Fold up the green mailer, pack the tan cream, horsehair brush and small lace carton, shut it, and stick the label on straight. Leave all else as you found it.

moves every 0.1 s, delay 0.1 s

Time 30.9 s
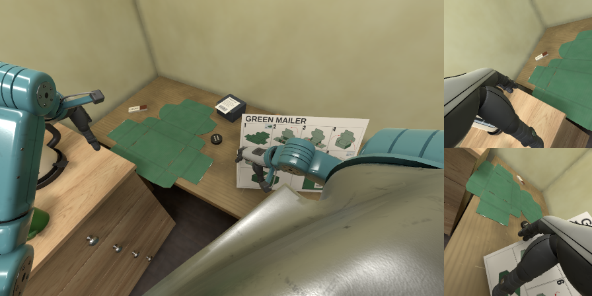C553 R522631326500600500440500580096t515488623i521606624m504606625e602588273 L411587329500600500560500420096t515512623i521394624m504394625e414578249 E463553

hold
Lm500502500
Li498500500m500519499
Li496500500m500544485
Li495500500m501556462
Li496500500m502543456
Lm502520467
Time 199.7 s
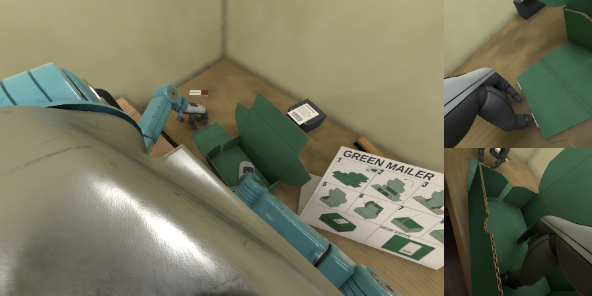C560 R518660310499600501520499598042t513508624i514586625m506544564e561597231 L473660374502599484421492439017t515476625i515432625m507457574e438604300 E545560

Li500497501
L499503499
L501503496
L503503494
L505504492
L506504491i499498500
hold
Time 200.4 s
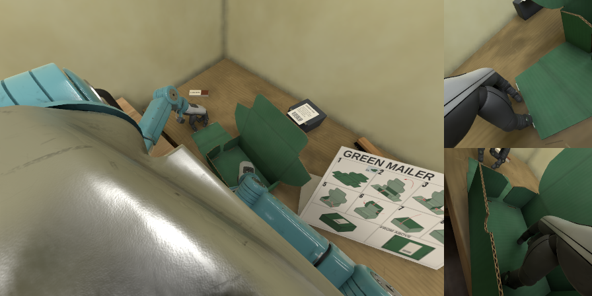C560 R518660310499600501520499598042t513508624i514586625m506544564e561597231 L474660372502599484421492439018t515476625i515431626m507457574e437605298 E545560

L503503496
L503499496
L503494496
L504487496i501500500
L506483494
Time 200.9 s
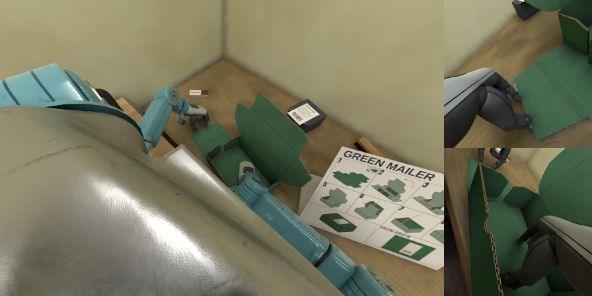C560 R518660310500600501520499598042t513507624i514586625m506544564e562597230 L475659370501599484421491439019t515476625i514429626m507457574e437605297 E545560

L508482491i501501500
L509482489
L510483486i502502500
L512486485
L513489483
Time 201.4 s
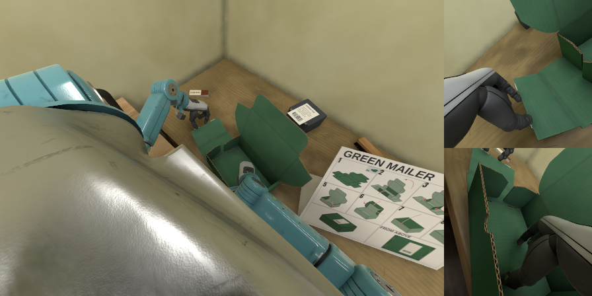C560 R518660310500600501520499598042t513507624i514586625m506544564e562597231 L477649368501599485422492438018t516476625i514429625m507457574e436605295 E545560

L511493485i502502500
L501500498497501498500t499499499
L491507514495501497500
L485514523493501495500e502494524
L485519525491500493500
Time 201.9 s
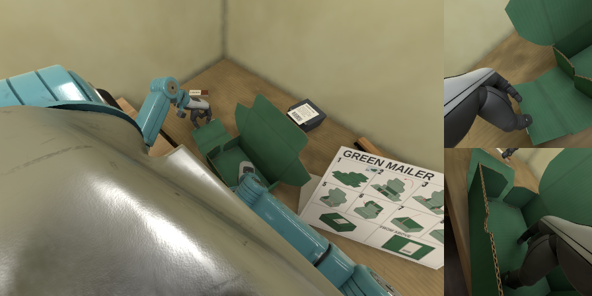C560 R518660310499600501520499598042t513508624i514586625m506544564e561597231 L478645366504598482421491439017t515476624i516431625m507457574e435605295 E545560

L488524519488499491500i499500500
L491526514486498490500t500500501
L494527509486498490500
L497525504488499491500
L500516501492499494500
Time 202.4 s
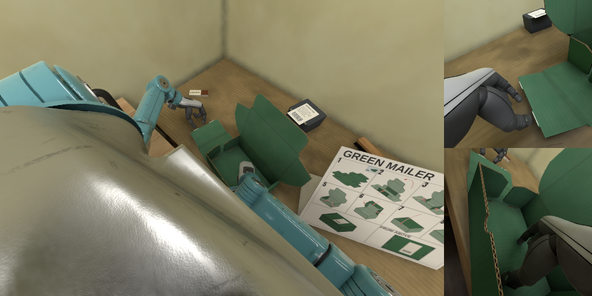C560 R518660310500600501520499598042t513508624i514586625m506544564e561597231 L473657374520590461421491440017t515476624i515431625m507457574e438600311 E545560

hold
hold
L499502500
L500502499
L504500494500503501500i499499500
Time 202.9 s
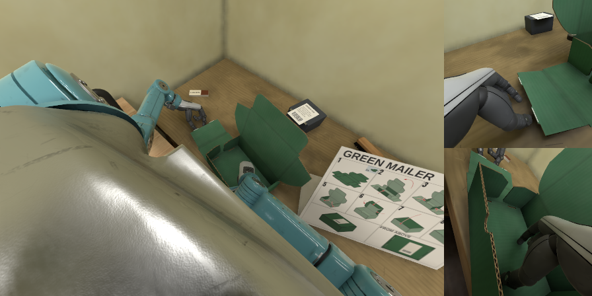C560 R518660310499600501520499598042t513508624i514586625m506544564e561597231 L473660374525586456421492440017t515476625i515431625m507457574e440598315 E545560

L508497488500505501500
L510491485500504500500
L511486484
L512483482
L515483479t502500500
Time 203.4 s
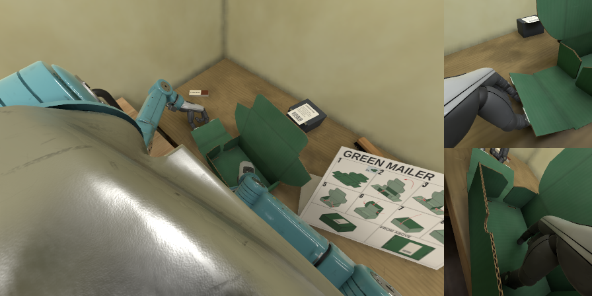C560 R518660310500600501520499598042t513508624i514586625m506544564e561597231 L476656368522587455418492444017t513475625i515430625m507457574e439601309 E545560

L515483479502500501500
L515485479504501503500t502501499
L516491476507501505500t502501499
L516497478508500506500e503509470
L503502497509498506500t503501500e502505484
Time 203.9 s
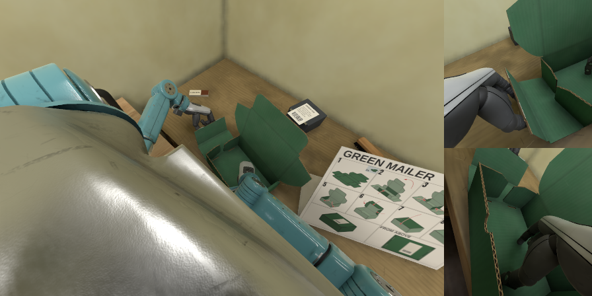C560 R518660310500600501520499598042t513508624i514586625m506544564e561597231 L484648357518590460418491444017t514475624i515430625m507457574e438606296 E545560

L487505521509496506500i501501500
L478503536510499507500t503500501
L479499539510503506500t503500501
L487499536509509502500
L495500531508512499500t500499500
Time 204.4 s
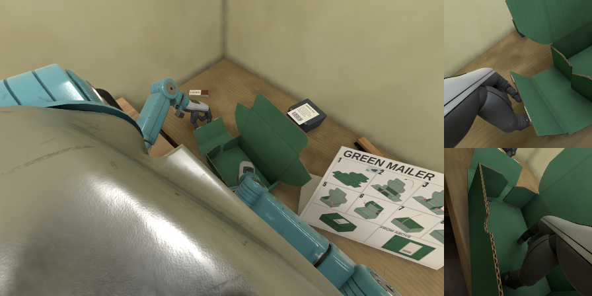C560 R518660310500600501520499598042t513508624i514586625m506544564e561597231 L478649366507597477419492442018t516476624i515431625m507457574e436605297 E545560

L498501519505509499500t499499500
Lt498500500
hold
Lt499500500
L501503501t500497500i500502500
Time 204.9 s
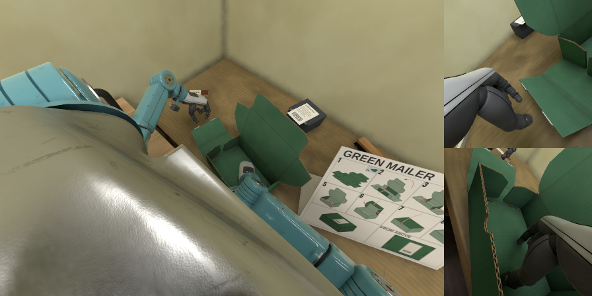C560 R518660310499600501520499598042t513508624i514586625m506544564e561597231 L476648375506598483413497451017t516476624i515431625m507457574e436602305 E545560

L503511499497500498500t500497499
L504520497493500496500t500493499i500506499m500500497
L505525495492500495500t500499500i500501500m499500500
L505525495491499495500t500497499i500504499m500500499
L506517493489499494500t499502501i499499501m500500502
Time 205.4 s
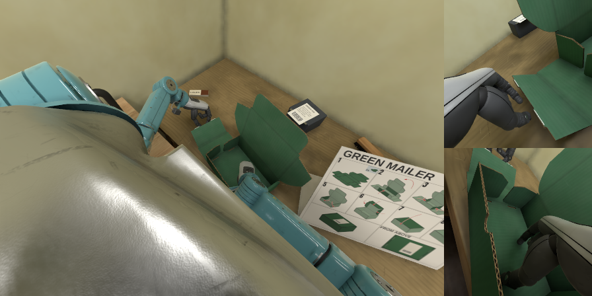C560 R518660310500600501520499598042t513508624i514586625m506544564e561597231 L478657373512596474413498451011t516471624i516435625m506457573e438602307 E545560

L507509492487499493500
L507505490486500493500
L507504490485502494500
L508503491485504495500
L508501492486506495500
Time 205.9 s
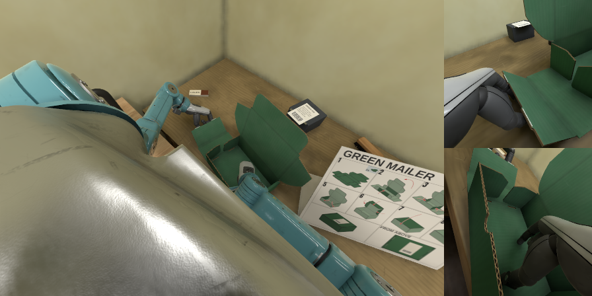C560 R518660310500600501520499598042t513508624i514586625m506544564e561597231 L482660367522585452412496453013t515473625i515434626m506457574e442600313 E545560

L505495494492504496500i500499500
L502489497499501497500
L501486497502501496500
L502486497503502494500
L502486496504502491500
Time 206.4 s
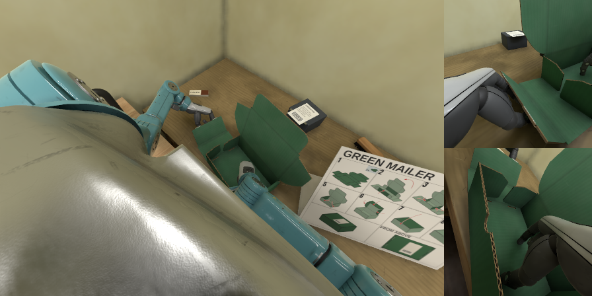C560 R518660310500600501520499598042t513508624i514586625m506544564e561597231 L484655364526579444409500458013t515473625i515433626m506457574e444598316 E545560

L502487495506503488500
L502488495507504486500
L503489494507505484500
L503490493506504483500
L503492491505503483500i500501499
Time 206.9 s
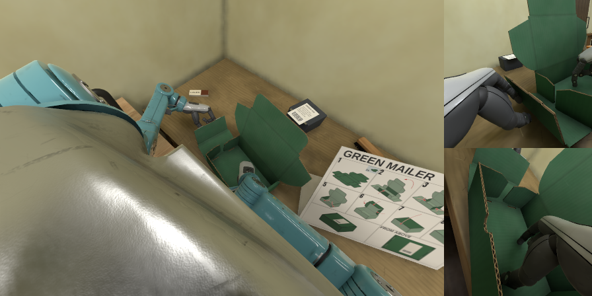C560 R518660310500600501520499598042t513508624i514586625m506544564e561597231 L486648361541577451410526465013t515473625i515433626m506457574e442601312 E545560

L504493490504502483500
L505493490504503483500i501501499
L507491489505507485500
L509491487505510488500
L511492486505512491500i500499501
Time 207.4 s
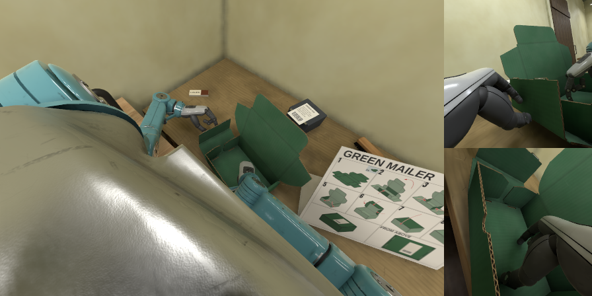C560 R518660310500600501520499598042t513508624i514586625m506544564e561597231 L489643355558567454419554476013t515473625i515435625m506457575e444602309 E545560

L511493485505512493500e502499502
L512495484505512494500i500499501e499499501
L512497483504512495500e497499500
L513499483505511498500e497501499
L513501484506511501500e495501498
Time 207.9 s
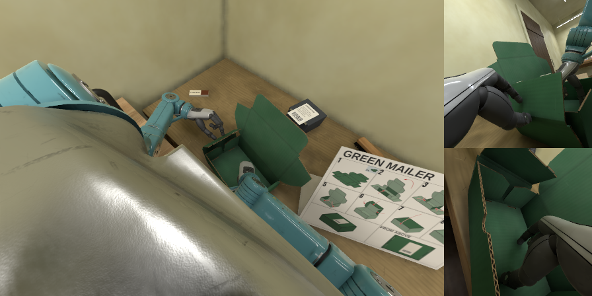C560 R518660310500600501520499598042t513508624i514586625m506544564e561597231 L495640346555565448423564498014t515473625i515433626m506457574e444602310 E545560

L511506486508511502500e495499501
L509509489509511500500e497497505
L506507494510513499500i500502499e501495510
L503505498511515498500i500504499e502493515
L502504499512516498500e502491516
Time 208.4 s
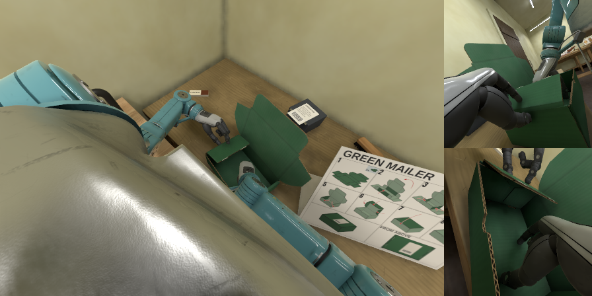C560 R518660310499600501520499598042t513508624i514586625m506544564e561597231 L499642341544573448426562525014t515473625i515431626m506457575e443601312 E545560

L502503499512516498500i500505499e501490516
L502503499511516498500
L502503499511516499500e500491515
L502503499511516499500i501505499
L501504498511515498500e502492510
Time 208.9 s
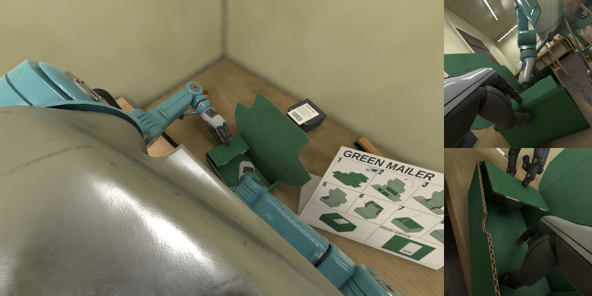C560 R518659310499600501520499598042t513508624i514586625m506544564e561597231 L500643340533582453440556557013t515473625i515433625m506457574e444596320 E545560

L500508499507512497500e508494508
L499512501502509496500
L499517502498505496500
L499519502496502497500
L499515501497500498500
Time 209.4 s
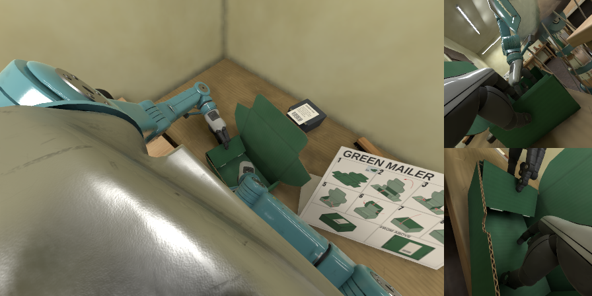C560 R518660310499600501520499598042t513508624i514586625m506544564e561597231 L500648340531582453455557569013t515473625i515433625m506457574e449593325 E545560

hold
hold
hold
L500505501t500494499i500500501
Li500499500
L500506501t500494500
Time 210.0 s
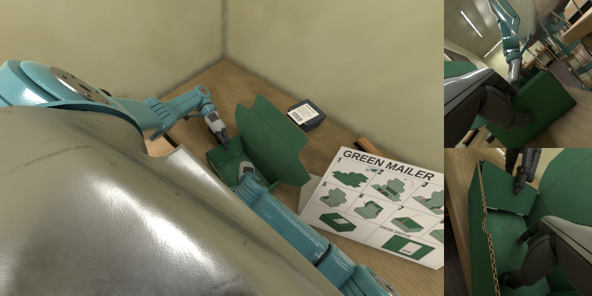C560 R518660310500600501520499598042t513508624i514586625m506544564e561597231 L500649340533581451456559568013t515472625i515433625m506456574e453592327 E545560

L500507501t501498499i501507498
L500508501t501494498i502514497m500500498
L500510501500500502500t501489496i502520495m500500497
L500512500506500506500t501488496i502519495m500500497
L501512499512499510500t501489496i502513496m500500497
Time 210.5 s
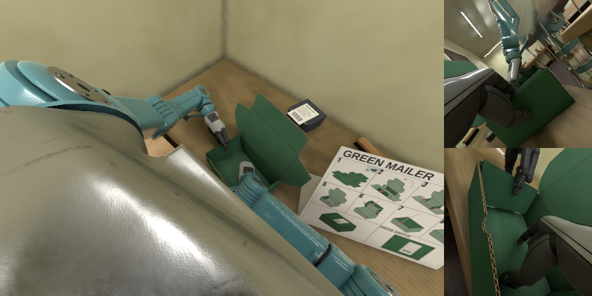C559 R518660310500600501520499598042t513508624i514586625m506544564e561597231 L500650341533581451456559568006t515466623i516436625m506455572e455591328 E545560

L501513498516499512500t501490497i502512496m500500497
L501513497516499513500i502510497m500500497
L501513497515499513500m500500498
L501513497515499513500m500501499
L501514497515499513500t501492498i501509497m500502499
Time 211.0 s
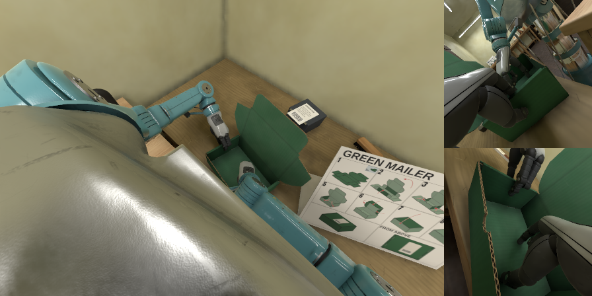C559 R518660310500600501520499598042t513508624i514587625m506544564e561597231 L500652341518595475449531580000t516462622i517441623m506452566e442595322 E545560

L501514497514499512500m500502500
L500514498509499508500i501509497m500502500
hold
hold
L498514500500500502500
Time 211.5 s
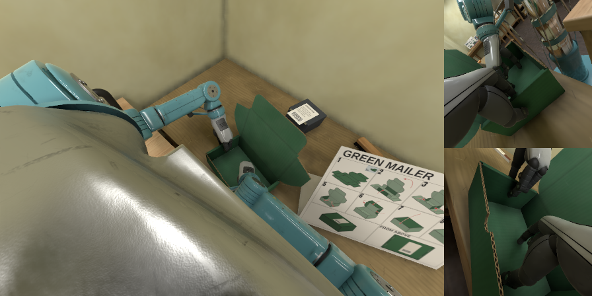C559 R518660310499600501520499598042t513508624i514587625m506544564e561597231 L501652341505600494445508583000t516462623i516443623m506454560e437595320 E545560

hold
L500501502499500500500
hold
Lt501490497i501509498
hold
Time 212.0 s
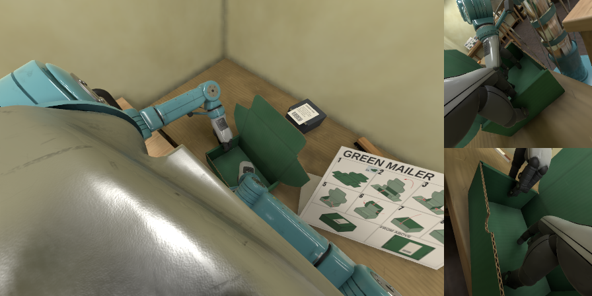C560 R518660310499600501520499598042t513508624i514586625m506544564e561597231 L500652340505600494446508584000t516463623i516443623m506455562e437595319 E545560

L500501501500500500500
Lt501488496i502510496
hold
hold
L500501501500500500500
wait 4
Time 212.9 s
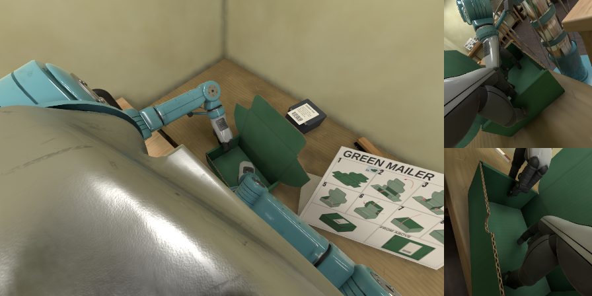C560 R518660310499600501520499598042t513508624i514586625m506544564e561597231 L500652340506600494446508584000t516463623i517443624m506454563e437595319 E545560

Lt501493498i501506498
Lt500499500i500501500
Lt500501500i500499500
Lt500502500i500498500
Lt500502500i500498500
Lt500503500i500498500
Lt500510501i499491501m500500502
Lt500516501i499484501m500502508
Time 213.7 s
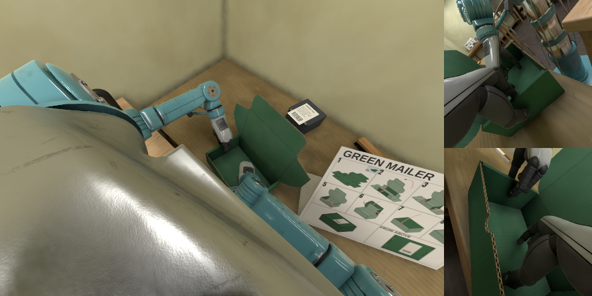C560 R518660310499600501520499598042t513508624i514586625m506544564e561597231 L500652340506600494446508584004t516466623i517440624m506454563e437595319 E545560

Lt500520501i499479501m500501507
Lt499517500i499483500m500501511
Li500490500m500499509
Lt500506500m499498510
Lm499499509
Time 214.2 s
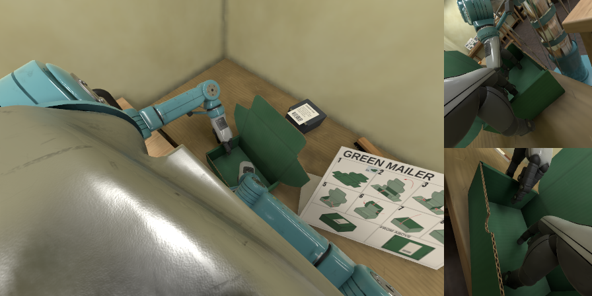C560 R518660310500600501520499598042t513508624i514586625m506544564e561597231 L500651341506600494446508584036t515488624i515417625m507457570e437594320 E545560

Lm499498510
hold
Lm500498509
L501506499500500502500
L502506499500499503500m500497508
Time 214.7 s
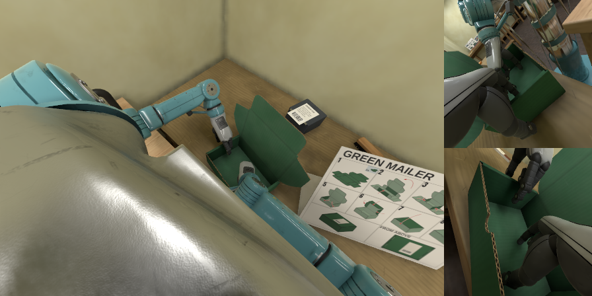C560 R518660310500600501520499598042t513508624i514586625m506544564e561597231 L500650341506600494446508584039t515491625i515416625m506458574e437594320 E545560

hold
L501504499
L501499499
L501489499
L501480500m499498505
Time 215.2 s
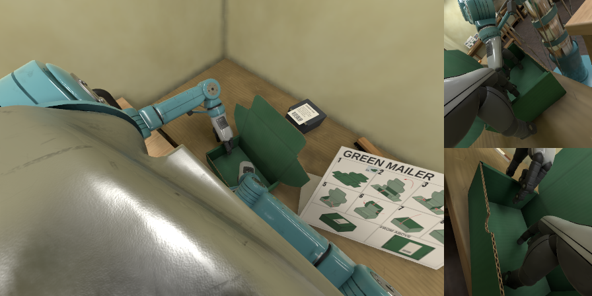C560 R518660310500600501520499598042t513508624i514586625m506544564e561597231 L500649340505600495445507583040t515491625i515416625m506456578e436594320 E545560

L500475501m500501496
L497476505498497500500m500502494
L492481515495491498500
L489485520492487497500m500501496
L488489521491485496500
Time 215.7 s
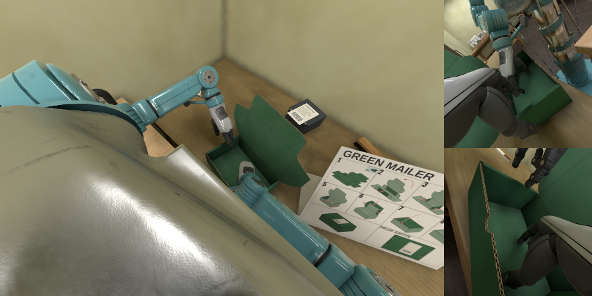C560 R518660310499600501520499598042t513508624i514586625m506544564e561597231 L499638342505600492441509580040t515491625i516416625m506456576e433591322 E545560

L490491519492484496500
L493494516492484496500
L495495515492485497500
L496496516492485497500
L496496518492485496500
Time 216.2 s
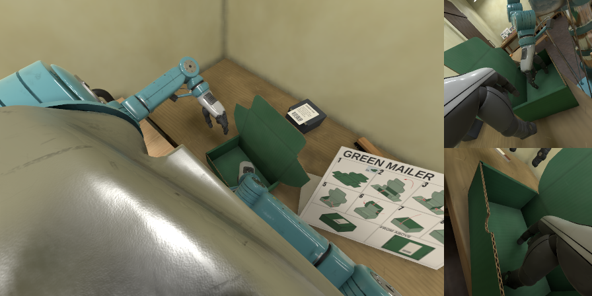C560 R518660310499600501520499598042t513508624i514586625m506544564e561597231 L495633351516597480422525558040t515491625i516416625m506457574e430590321 E545560

L495495521492484496500
L494494525492484496500
L495493527492485497500
L497493526492485497500
L501494523492485497500
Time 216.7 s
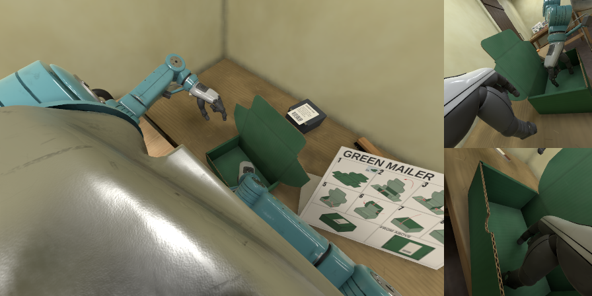C560 R518660310500600501520499598042t513508624i514586625m506544564e561597231 L493630362530591472412537529040t515491625i516416625m506457574e430590322 E545560

L506495518492485496500
L511497512492484496500
L511499507494487497500
L506501503497493499500
L502501502
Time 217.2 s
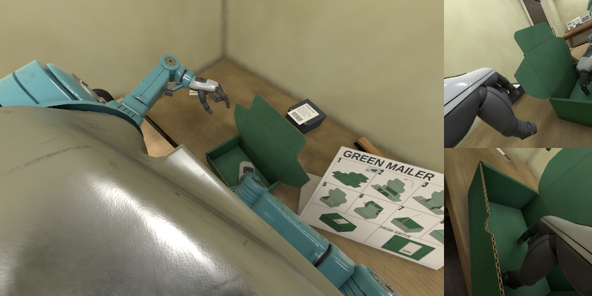C560 R518660310499600501520499598042t513508624i514586625m506544564e561597231 L496627370543585470411545500040t515491625i516416625m506457574e432591321 E545560

hold
hold
L510502503
L518503505
L522503502
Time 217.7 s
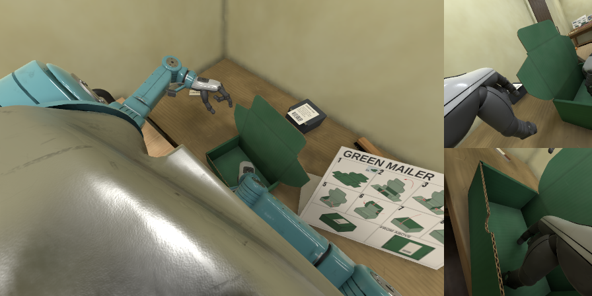C560 R518660310500600501520499598042t513508624i514586625m506544564e561597231 L499627370544585470411545498040t515491625i516416625m506457574e433592322 E545560

L521502496
L517501489
L510501484
L499500483
L490498484
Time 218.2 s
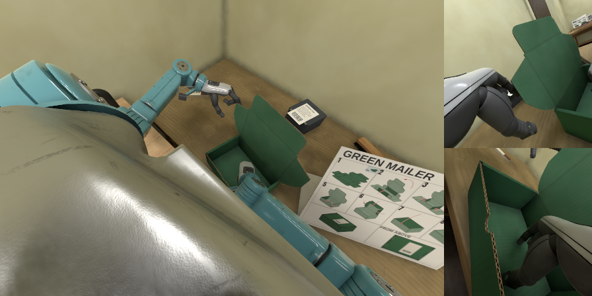C560 R518660310499600501520499598042t513508624i514586625m506544564e561597231 L507627365543585470411545498040t515491625i516416625m506457574e436594320 E545560

L484498487
L482499488
L482500488i500499500
L483502486
L485502485
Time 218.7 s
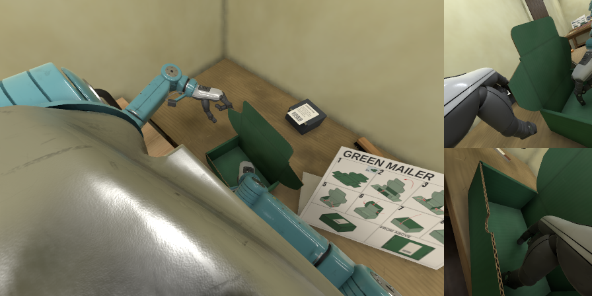C560 R518660310499600501520499598042t513508624i514586625m506544564e561597231 L499626358544585471411545498040t515491625i515415625m506457574e428595312 E545560

L487503483
L491503480
L495502479i501502501
L502501478i501503501
L507499479
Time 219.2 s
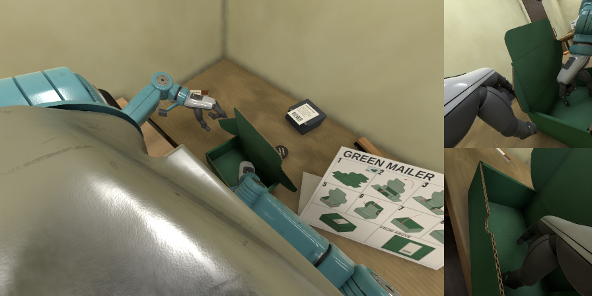C560 R518660310500600501520499598042t513508624i514586625m506544564e561597231 L494627348544585471411545497040t515491625i514415625m506457574e421596303 E545560

L513497483
L515495491i502501500
L505498510i502500500
L492501528
L481502533i501498500
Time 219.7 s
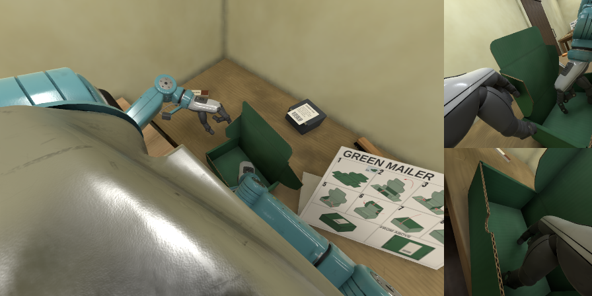C560 R518660310499600501520499598042t513508624i514586625m506544564e561597231 L497626346544585470411545498039t515491625i515418626m506457574e421597300 E545560

L477501526
L484501515i500499500
L494501506500500500500i499499500
hold
hold
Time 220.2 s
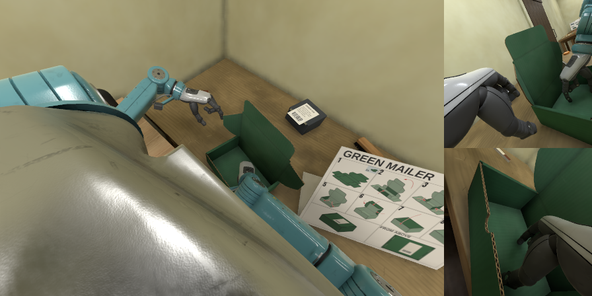C560 R518660310499600501520499598042t513508624i514586625m506544564e561597231 L490626355544585470411545498040t515491625i516416626m506457574e421594307 E545560

Le504503498
Le511509495
Le518513494
Le519512495
hold
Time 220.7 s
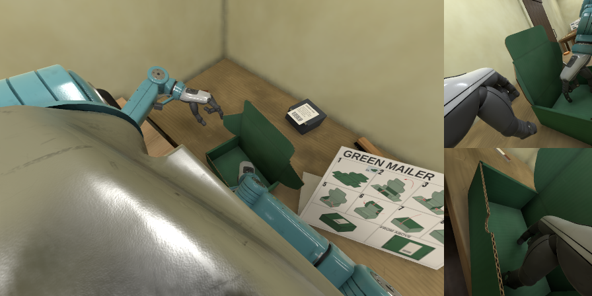C560 R518660310499600501520499598042t513508624i514586625m506544564e561597231 L490626355544585470411545498040t515491625i515416626m506457574e425598306 E545560

hold
hold
L499501502 B499500499
R502513498499500499500 L497501502500499500500 B498500496
R501513500499499499500 L495500503500498500500 B496501492
R500513502499498499500 L493500504500497500500 B495501488
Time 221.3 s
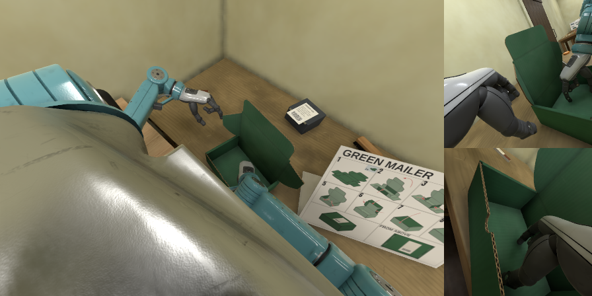C560 R518660310500600501519499598042t513508624i515586625m506544564e561597231 L489626355544585471411545497040t515491625i515416626m506457574e428599305 E545560

R499513504499497500500 L491501505500497500500 B493501484
R498513505499497500500 L490501505500497500500 B492501482
R498513505499497499500 L490500505500496500500 B491501480
R498513506499497499500 L489501505500496500500 B491501479
R498513506499496499500 L488501505500496500500 B490502479
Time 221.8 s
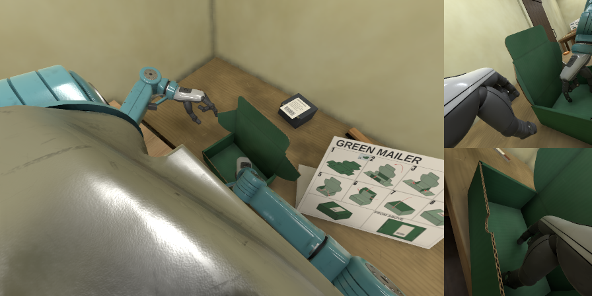C560 R516660314499600501513499599042t513508624i515586625m506544564e560596235 L484626357546585473411545492040t515491625i515416626m506457574e425599303 E545560

R498513505499496499500 L489501505500496500500 B491502480
R498513504499497499500 L490501505500496500500 B492501482
R499513503499498499500 L492501504500496500500 B493501485
R500513502499498499500 L494500503 B494501488
R501513500 L495500502500499500500 B496500492
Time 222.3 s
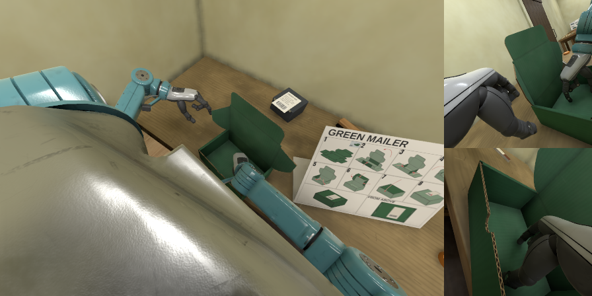C560 R513660319500600501506499600042t513508624i514586625m506544564e557594238 L479626359548585477412546485040t515491625i515416626m506457574e423598301 E545560

L497501502 B498500496
R503513497
hold
hold
R500494501500500500500m500501500
R500485501t503505500i501495500m500500502 L500501500501501501500
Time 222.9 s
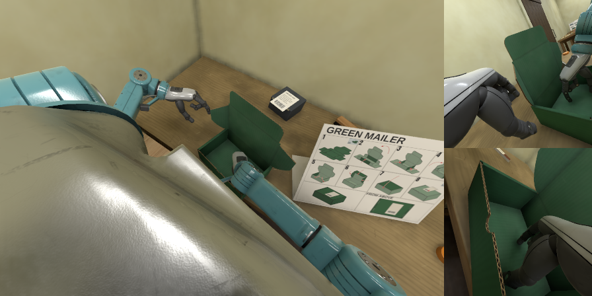C560 R513660319500600501505499600041t513508624i515586625m506544564e556593239 L478626360548585477412546485040t515491625i515416626m506457574e423598301 E545560

R499473502t501497500i500502500m500500506 L497503491504504505500
R500466499t500493500i500506500m500499509 L494506481507508510500
R500460499t500494500 L494508476509510513500
R500461500e512489507 L496509476510511514500
R501462501m500500502 L503510473510511513500
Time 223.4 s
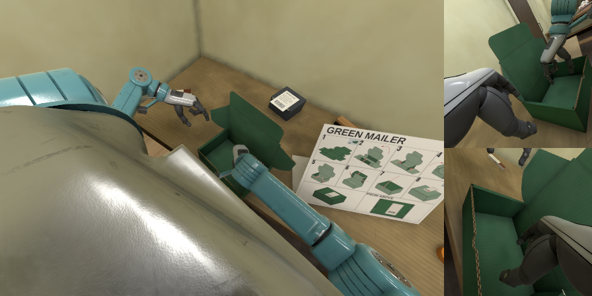C560 R513646319500600501505499600040t515509624i515585626m506543573e561591239 L476629353535592481406535498040t515491625i515416626m506457574e419597298 E545560

R502463498 L511511470509511513500
R514473485501500501500 L522510469509510513500
R527485473502501501500 L532509470509510513500
R535492466503501501500e539505468 L540508471508509511500
R536492466504501502500e540503464 L544508473507507509500
